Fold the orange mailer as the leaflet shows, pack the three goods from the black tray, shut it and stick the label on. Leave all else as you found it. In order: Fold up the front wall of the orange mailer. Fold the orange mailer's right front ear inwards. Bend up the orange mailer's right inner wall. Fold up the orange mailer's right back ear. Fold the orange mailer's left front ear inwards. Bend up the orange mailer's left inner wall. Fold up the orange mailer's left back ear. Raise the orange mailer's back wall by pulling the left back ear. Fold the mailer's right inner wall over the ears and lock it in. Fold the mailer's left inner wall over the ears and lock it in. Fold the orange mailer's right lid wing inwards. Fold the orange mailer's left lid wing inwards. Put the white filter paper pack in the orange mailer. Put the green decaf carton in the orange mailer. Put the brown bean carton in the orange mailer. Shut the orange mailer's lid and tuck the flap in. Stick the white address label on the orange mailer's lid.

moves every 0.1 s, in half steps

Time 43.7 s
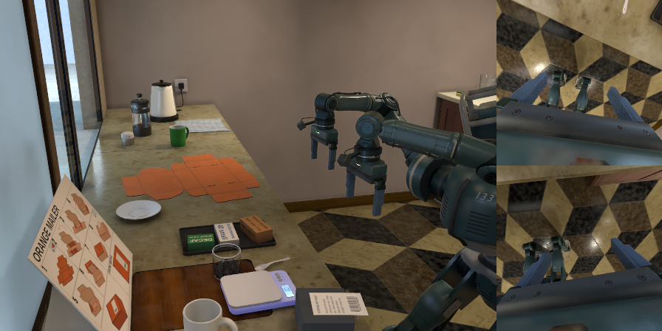C521 R565645627499600500463499593110e627603668 L575637521500600500463500593110e643596491

hold
R500496500 L500496500
R500486500e500486500 L500486500e500486500
R500470500e500470500 L500470500e500468500
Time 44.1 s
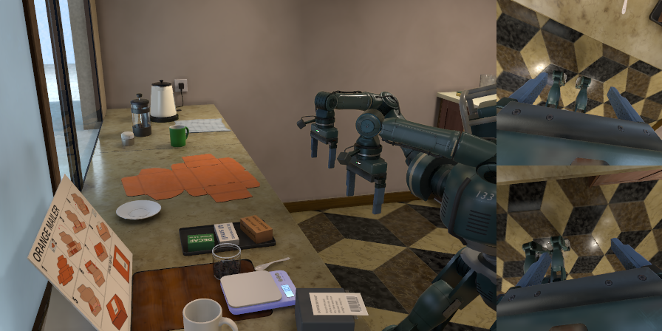C521 R565643627499600500463499593110e627602668 L575635521500600500463500593110e643595491

R500456500e500458500 L500456500e500458500
R500448500e501454497 L500448500e499456503
R500448500e501454497 L500448500e499456503
R500454500e500456500 L500454500e501456502
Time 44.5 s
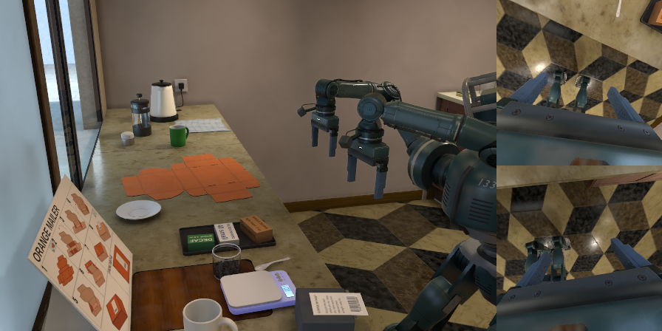C521 R565632627499600500463499593110e627592668 L575623520500600500463499593110e643586492

R500458500e500456500 L500458500e500458500
R500460500e500458500 L500460500e500458500
R500460500e500458500 L500460500e500458500
R500460500e500458500 L500460500e500458500
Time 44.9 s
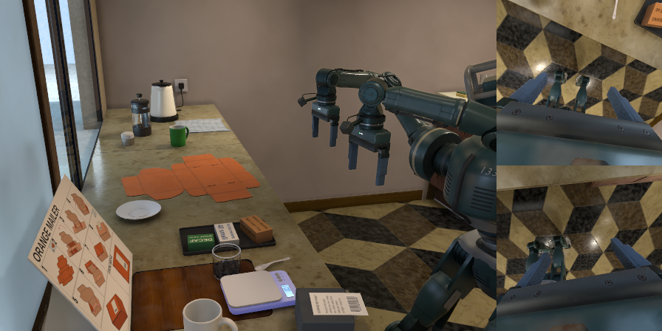C521 R565623627499600500463499593110e627583668 L575615520500600500463500593110e643577492

R500458500e500458500 L500458500e500458500
R500458500e500458500 L500460500e500458500
R500464500e499460503 L500464500e501458497
R500476500e500466504 L500474500e499462494
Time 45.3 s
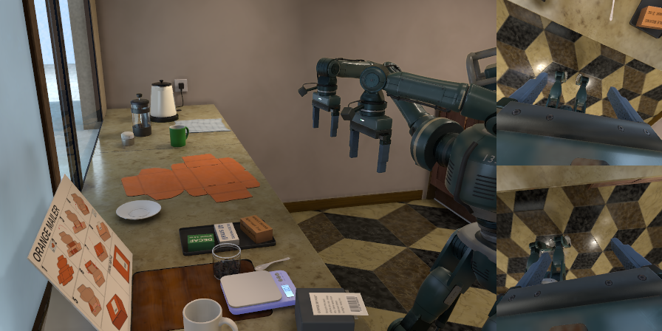C521 R565615627499600500463499593110e627574668 L575607521500600500463500593110e643568492

R500490500
hold
hold
hold
hold
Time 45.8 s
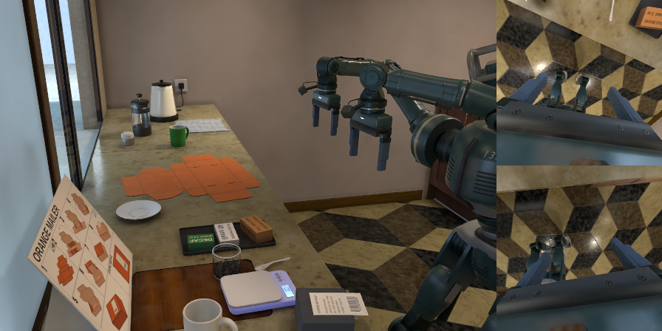C521 R565614627499600500463499593110e627572668 L575606520500600500463500593110e643565491

hold
B500499500
B501497500
B502495499
B503493499
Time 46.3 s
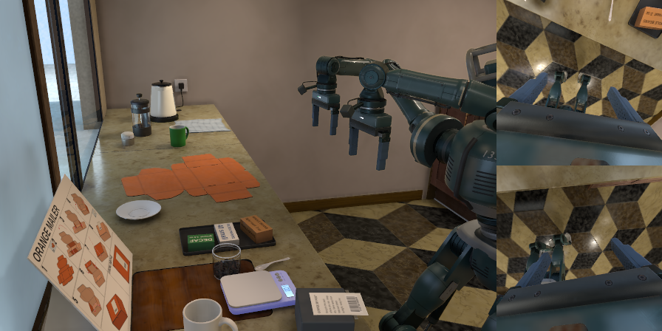C521 R564614628499600500463499593110e626572669 L574606521500600500463499593110e642565492

B503491499
B504488499
B505486498
B506484498
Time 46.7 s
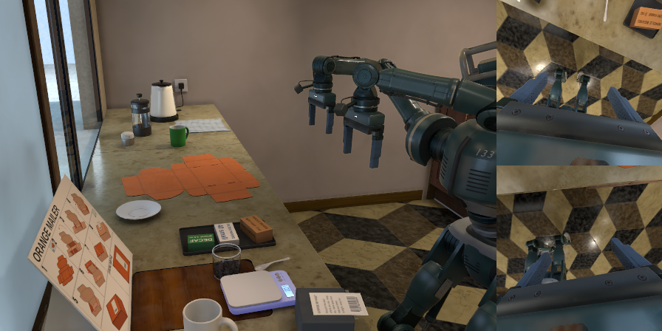C521 R561614632499600500464499593110e623572673 L571606526500600500464499593110e639565496

B506483497
B506481497
B507479497
B508476497
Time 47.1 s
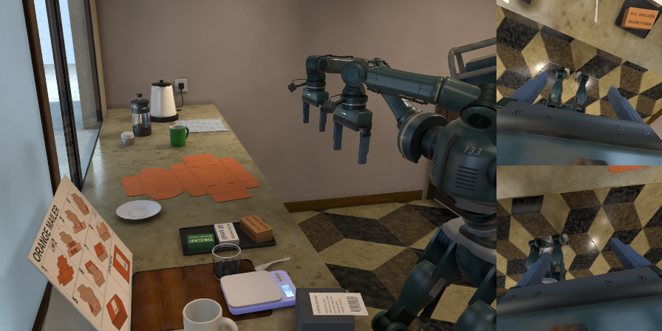C521 R557614640499600500464499593110e619572680 L565606533500600500464499593110e633565503

B509475497
B510473497
B510472496
B510470496
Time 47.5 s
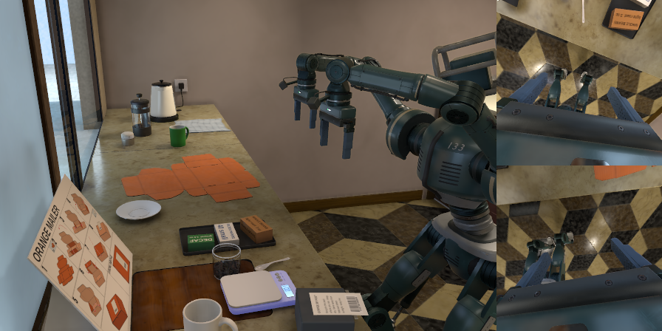C521 R549614650499600500465499594110e612572690 L557606543500600500465499594110e624565512

B511469496
B511467496
B512466495
B512465495
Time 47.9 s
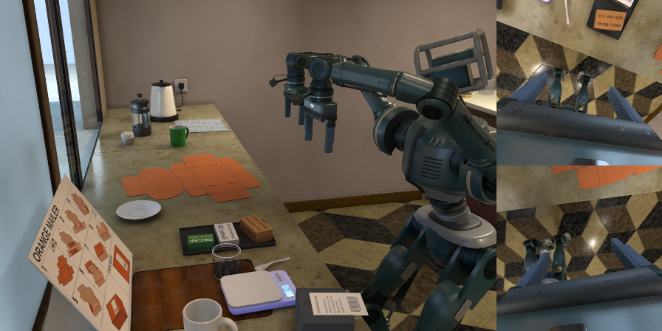C521 R541614663499600500467499594110e604572702 L547606556500600500467499594110e614565524

B513464495
B513463495
B513462495
B513461495
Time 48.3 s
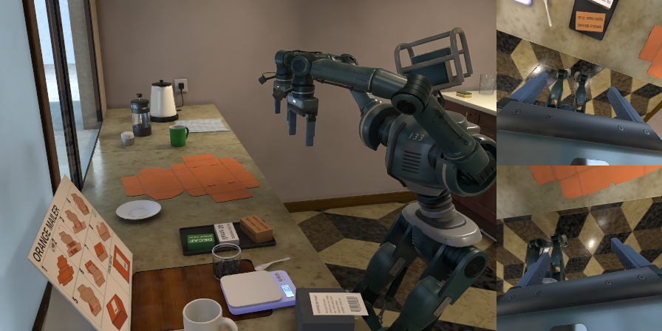C521 R532614678499600500468499595110e596572716 L536606571500600500468500595110e603565538

B514460495
B514459495
B514459495
B514459494
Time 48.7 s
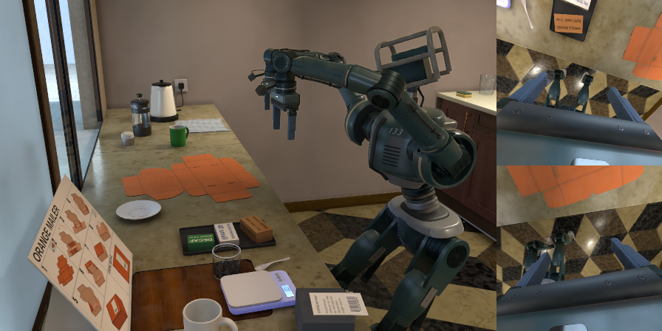C521 R522614694499600500469499595110e586572731 L525606587500600500469500595110e591565553

B515458494
B515458495
B515458495
B514458494
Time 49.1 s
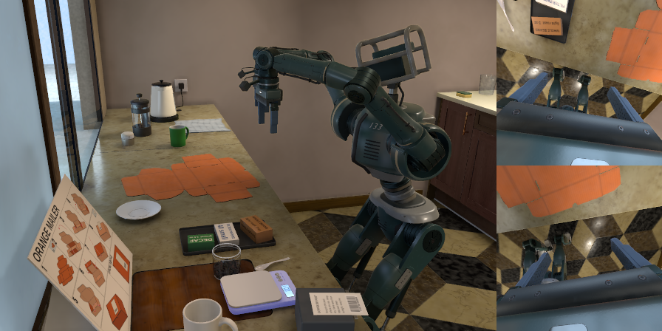C521 R512614711499600500471499596110e577572747 L513606604500600500471500596110e578565569

B514458494
B514459495
B515459495
B514460495
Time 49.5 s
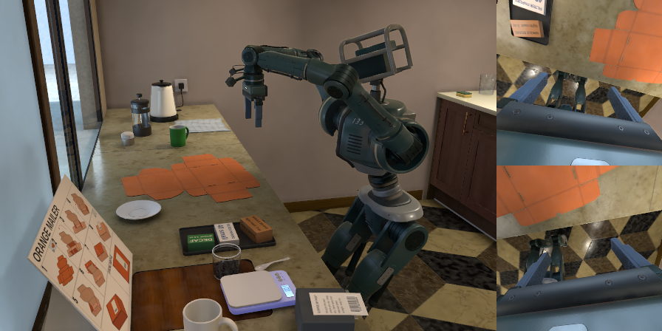C521 R502614728499600500472499596110e568572763 L501606621500600500473500596110e566565585

B514460494
B513461494
B513461495
B513463496
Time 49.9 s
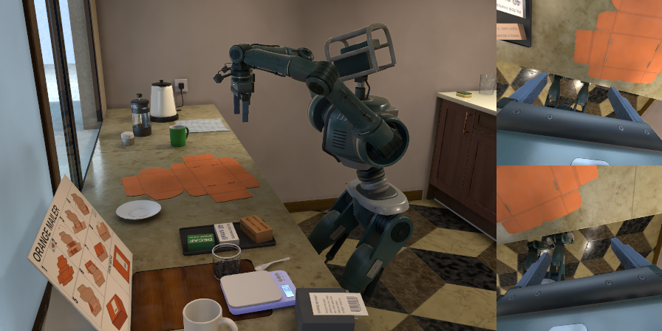C521 R493614745499600500474499597110e560572778 L491606638500600500474500597110e555565601

B513464495
B513465495
B512465495
B511467496
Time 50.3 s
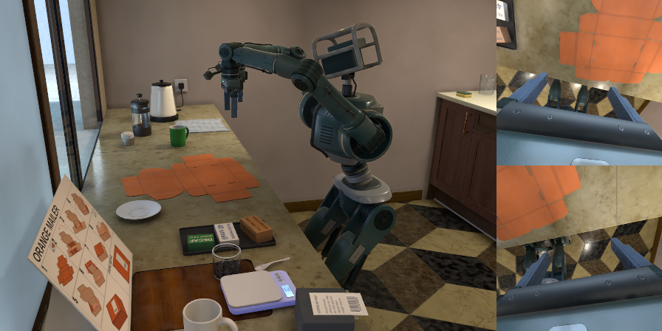C521 R485614759499600500475499597110e552572792 L481606652500600500475500597110e545565615

B511468496
B511470496
B510472496
B509473497
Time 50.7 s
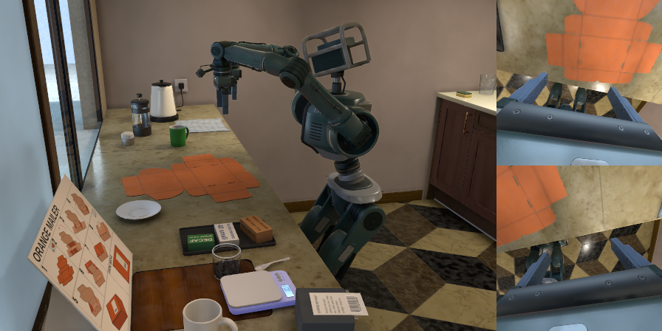C521 R479614772499600500477499597110e546572804 L473606665500600500477500597110e537565627

B508475497
B508477497
B508479497
B507480497
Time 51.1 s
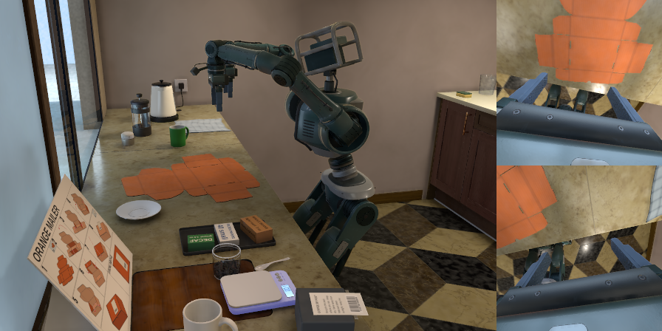C521 R474614782499600500477499597110e541572813 L468606675500600500477500597110e531565636

B506482497
B506484498
B505486499
B504488499
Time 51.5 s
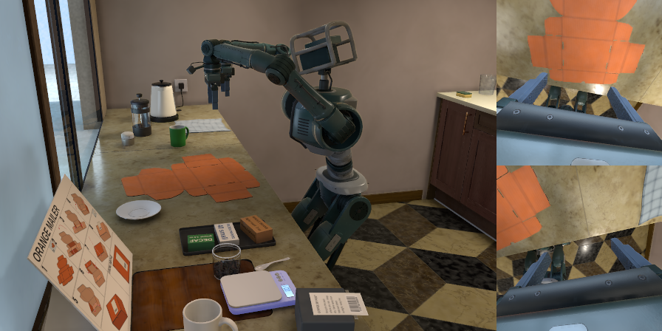C521 R470614789499600500478499598110e538572820 L464606682500600500478500598110e526565643

B503490498
B503492499
B502495499
B501497500
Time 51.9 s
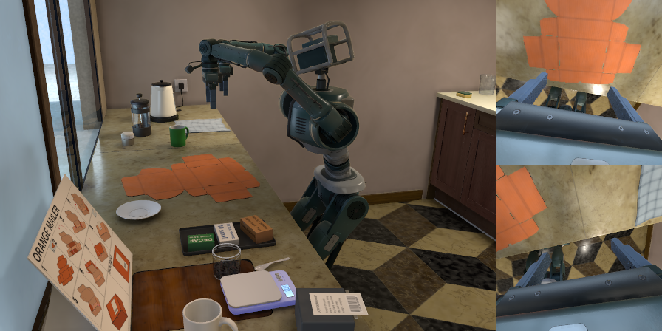C521 R469614793499600500478499598110e536572823 L462606686500600500478500598110e524565646

hold
hold
hold
R500500500500500500470 L499508498500500500480
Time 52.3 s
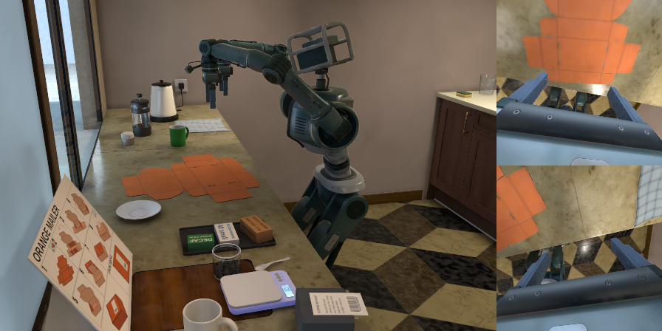C521 R469614793499600500478499598110e536572824 L462606686500600500478500598110e524565646

R500500500 L497542488501496497500
L493582477502494495500
L492604470502494495500
L492606470502492495500e485528465
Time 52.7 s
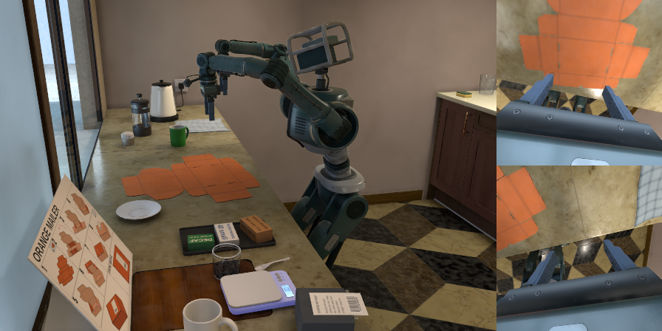C521 R468614793499600500478499598081e536572824 L460620682503600501475499597090e522569640

L493604472501492493500e482530473
L493604472501492493500e480534477
L492604470502494495500e479538475
L492604470502494495500e478544477
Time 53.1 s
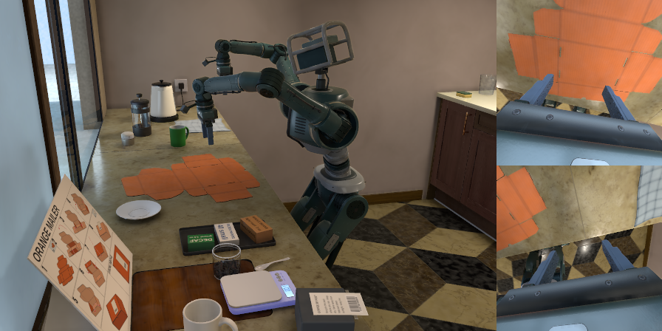C521 R469614793499600500478499598080e536572824 L459643676507600503470500595090e517576634

L493604472502492495500e475556472
L493604472504492494500e474564470
L490604471504492494500
L491596473502494495500
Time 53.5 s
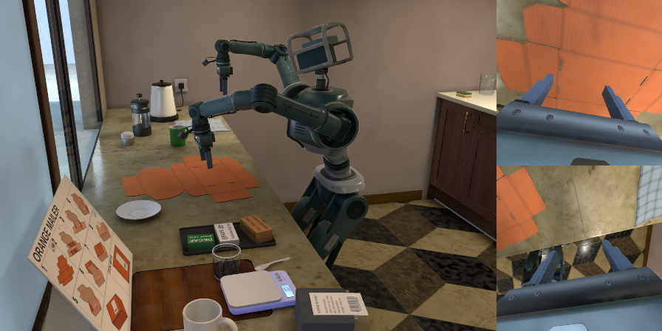C521 R469614793499600500478499598080e536572824 L457665670512599505464499593090e512589629

L497562484
L499522494500498500500
hold
hold
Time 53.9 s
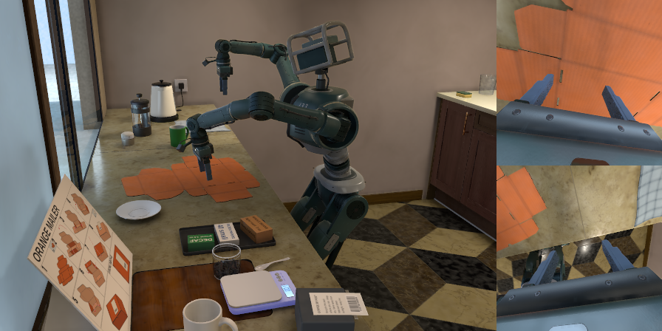C521 R469614793499600500478499598080e536572824 L457673668513599506463500593090e511593628

hold
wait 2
R502502504
R503508510497502499500
R504514518494502501500
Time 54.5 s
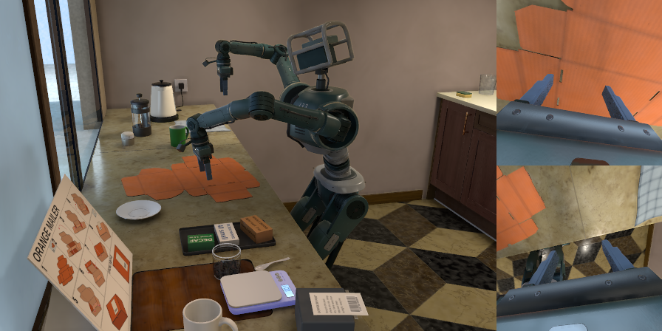C521 R469615794500600499479501598080e537573824 L457673668513599506463500593090e511593628

R507518523492502502500e515522522
R509524527491502500500e519526524
R509532527489502501500e518536527
R510542526487502500500e518550533
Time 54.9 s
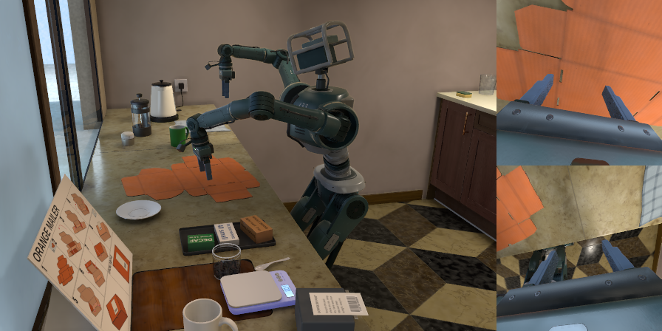C521 R470620799499600493480507598080e540579830 L457673668513599506463500593090e511593628

R510548522484500499500e517558534
R509556514482496500500e511564532
R505564502480494501500
R503570488478490500500e498582528
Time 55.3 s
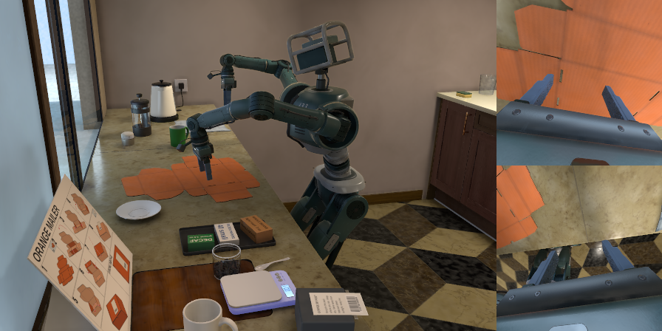C521 R472633802499597478478522595080e543593837 L457673668513599506463500593090e511593628

R501572470478484500500e488584521
R497574453478480500500e476588514
R492570433480476501500e463590507
R489564414481470502500
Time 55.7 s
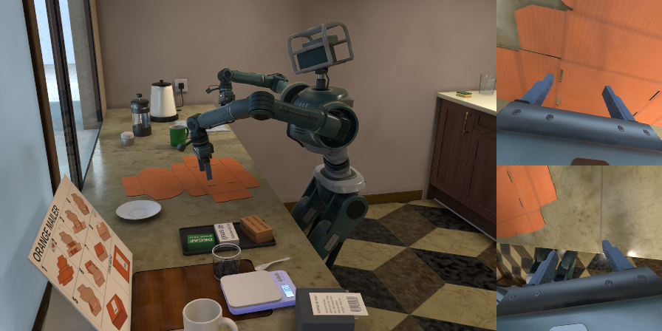C521 R471649791504593463463536586080e538612840 L457673668513599505463500593090e511593628

R490556398482464504500e442578486 Le502500499
R492546384483460506500e431568476
R496532373487454511500e421554465
R502524368491452513500e416540456
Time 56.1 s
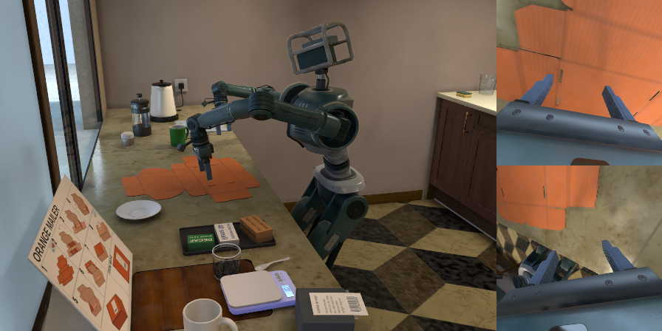C521 R470658766512589455437541566080e523626835 L457673668513599505463500593090e511593628

R510514366494450514500e416528450
R518506371499448516500e415512444
R523500378502448519500e417498438
R527498387506450522500e421484434
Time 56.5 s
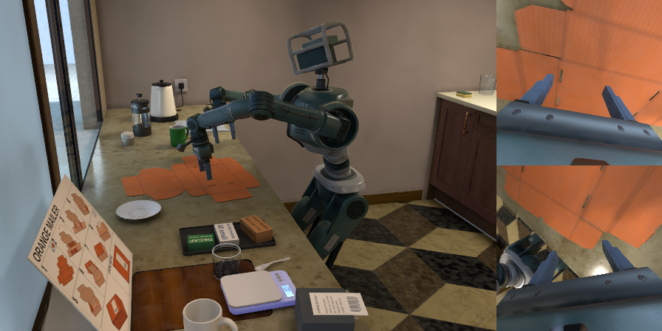C521 R474659739517591461413532537080e505630823 L457673668513599505463500593090e511593628

R532498400509450522500e427468431
R534498415511452523500e436456433
R535500430513456523500e446454431
R532500442515458522500e455450435 Le498490501
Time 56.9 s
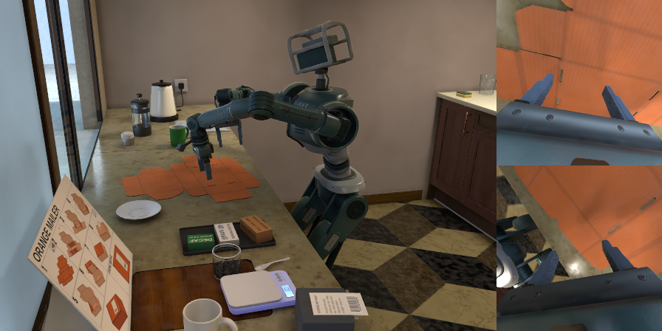C521 R481659721512596475401514507080e491621808 L457673668513599505463500593090e511593628

R527504456517462521500e464448440
R522506467517468521500e473448444
R519504475517472521500e480448450
R515504481515474517500e485454456
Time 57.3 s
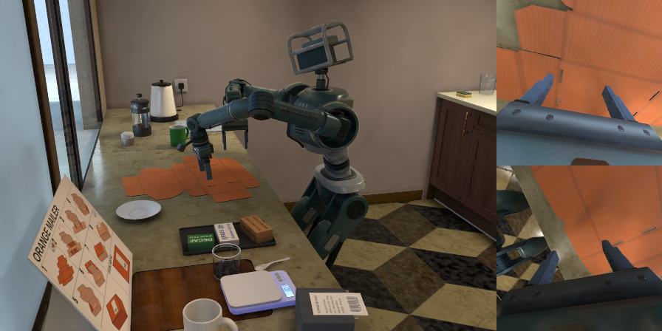C521 R485660714502599490401500484080e485610796 L457673668513599505463500593090e511593628

R510504488511478514500e491462464
R505504493511484513500e495468471
R505502496509490509500e496478478
R504502498505492506500
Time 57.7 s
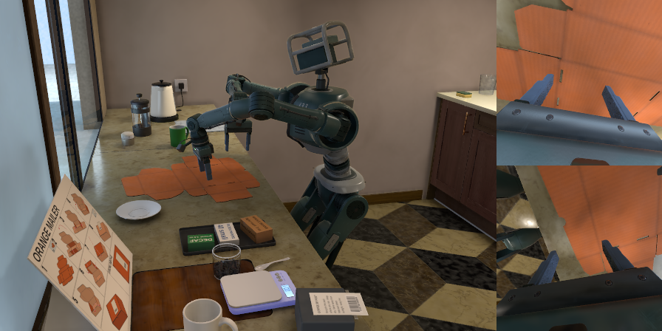C521 R487661713495600496404494474080e483604789 L457673668513599505463500593090e511593628

hold
hold
hold
R500528491502496499500e494506487 L503528501e494526492
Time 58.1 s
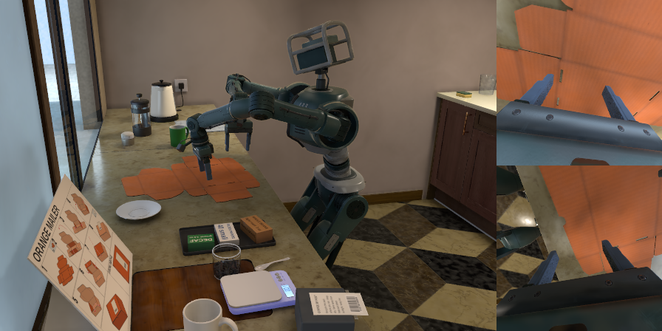C521 R487661713493600497404493471080e483603789 L457673668513599505463500593090e511593628

R498556483502492499500 L503554501e490542489
R498568479501488497500 L502560499
R500566482501488497500 L500546500
R497562490 L501536502
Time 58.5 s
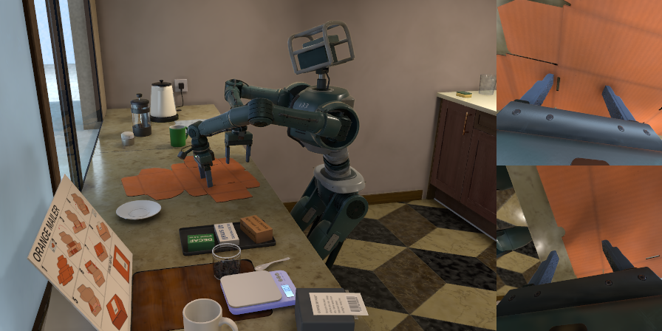C521 R487675709495600498407495464080e481609784 L457681668512599505463500593090e509599627

R493556495
R492536497
hold
hold
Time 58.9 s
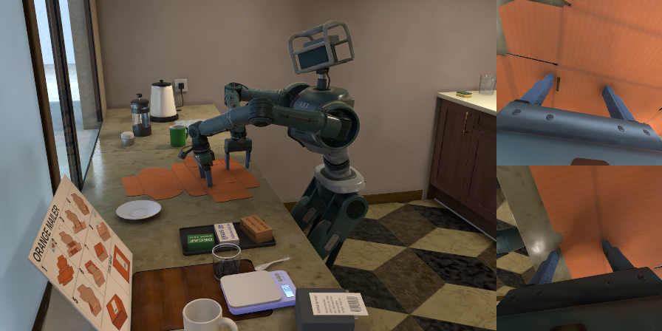C521 R487680709496600498407495464080e480613783 L457681668512599505463500593090e509599627

R488508497
R481506494499500503500
R476504492497500508500
R474500493495502513500
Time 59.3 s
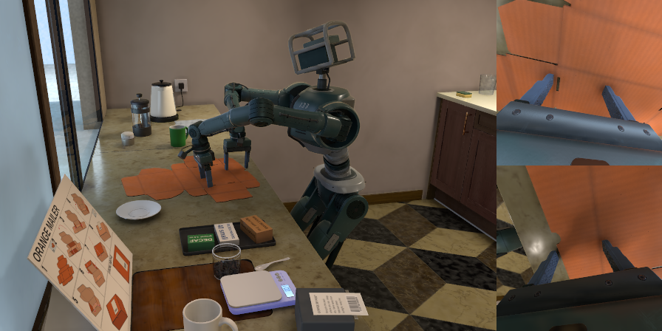C521 R485680708494600498407494463081e480613782 L457681668511599505463500593090e509599627

R478490495492502520500
R485480496490502525500
R487472495488500530500e505472511
R487470495488500530500
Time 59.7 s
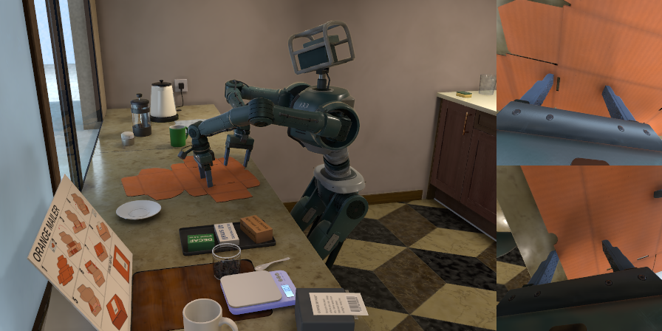C521 R484676708478597492410476464081e481610784 L457681668511599505462500593090e509599627

R484468494489502528500
R481466494490502525500
R478462491490502520500
R472460489491502518500
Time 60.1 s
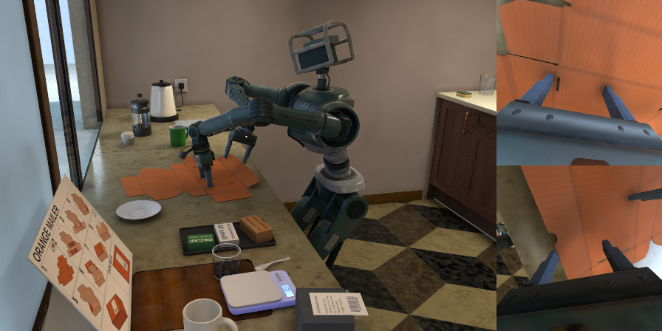C521 R484670708465593487414463466081e481606785 L457681668511599505462500592090e509599627

R467460487492500515500
R464464484494502514487
R455468482494502514500
R447476479493502517480
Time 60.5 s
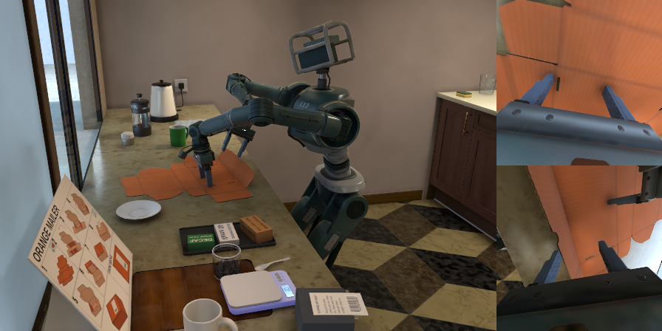C521 R479661706457589484418454467064e482602786 L457681668511599505462500592090e509599627

R442492477491502518500
R439506476491502518486
R437522475491502518500e495516489
R437534475492502520500e492520488
